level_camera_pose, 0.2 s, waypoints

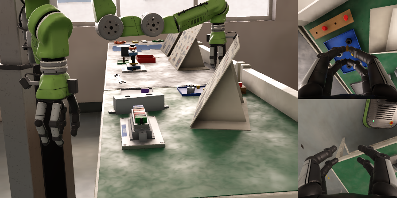R -217 302 876, 0 100 0, 26 0 96, 52, tips 18 -34 147, 18 34 146, -18 34 147, -18 -33 146. L 297 288 1719, 2 100 0, -36 1 -93, 4, tips 18 9 147, 18 -11 147, -18 -5 146, -18 6 146. Base. Camera 412, -1 24 97, 100 3 0
R446576469500600500526500596052t500500500i500500500m500500500r500500500 L574572680502600500464501407004t500500500i500500500m500500500r500500500 B500500500

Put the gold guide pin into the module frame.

R446576469500600501526499596052i500500501 L562568671500600500457500410000t500487494i500519491m500515492r500485492
